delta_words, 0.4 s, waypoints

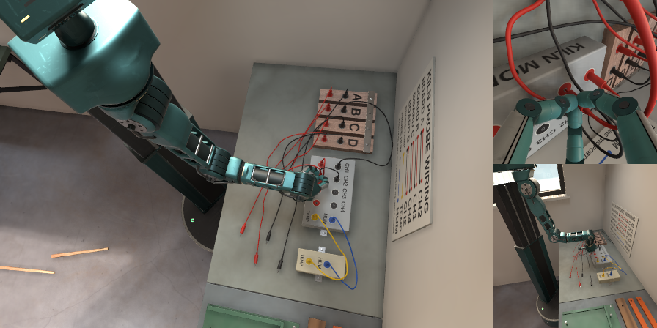R 90 1163 361, 45 72 53, 57 -69 46, 2, tips 0 -5 150, 10 6 151, -10 6 151. Base. Camera 1247, -13 93 34, 99 14 0

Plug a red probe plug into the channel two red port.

R down 9 tipaway 0 open 22t500502499i465480467m535479466 B500500500
